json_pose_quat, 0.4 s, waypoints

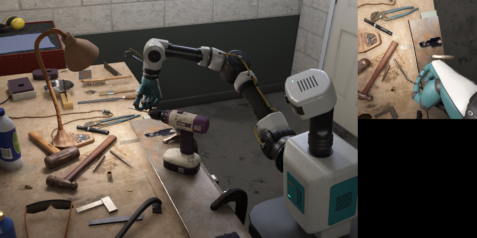R 446 -514 1108, 58 40 -71, -48 -53 -69, 0, tips 18 37 106, 20 52 108, 6 45 62, -10 42 56, -22 41 51. Camera 765 757 1800, -31 -82 -48, -94 35 1
{"arm": {"position": [0.446, -0.514, 1.108], "rotation": [0.322, -0.852, 0.360, -0.202], "gripper": 0.000, "thumb": [0.018, 0.037, 0.106], "index": [0.020, 0.052, 0.108], "middle": [0.006, 0.045, 0.062], "ring": [-0.010, 0.042, 0.056], "little": [-0.022, 0.041, 0.051]}}

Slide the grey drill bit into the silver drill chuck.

{"arm": {"position": [0.445, -0.513, 1.109], "thumb": [0.019, 0.041, 0.104], "index": [0.020, 0.048, 0.105], "ring": [-0.011, 0.042, 0.056], "little": [-0.021, 0.041, 0.051]}}
